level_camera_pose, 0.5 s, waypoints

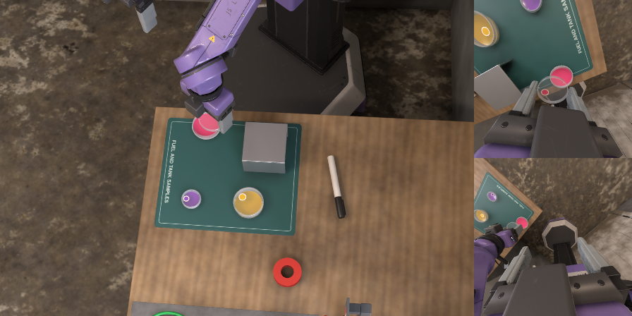R -283 1204 789, 0 100 0, -74 0 67, 94. L -150 1414 669, 0 100 0, -74 0 67, 60. Camera 1487, -7 92 38, 100 7 0
R429801447500600500426500567094 L463854417500600500426500567060

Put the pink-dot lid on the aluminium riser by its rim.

R430801447500600500426500567094 L476848410499600502426498567057
